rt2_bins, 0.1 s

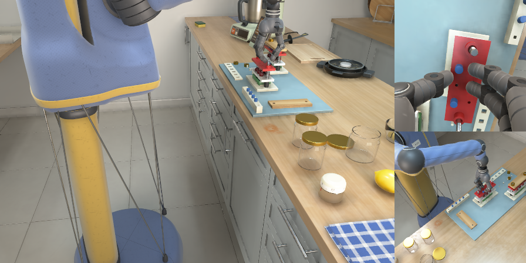R 718 -51 1073, 0 0 -100, -98 20 0, 20, tips 0 -22 176, 15 20 178, -15 20 178. Base. Camera -206 -1273 1518, 37 79 -48, 91 -42 0

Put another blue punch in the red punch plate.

0 118 129 130 128 128 124 219 128 128 128 128 128 128 128 128 128 128 128 128
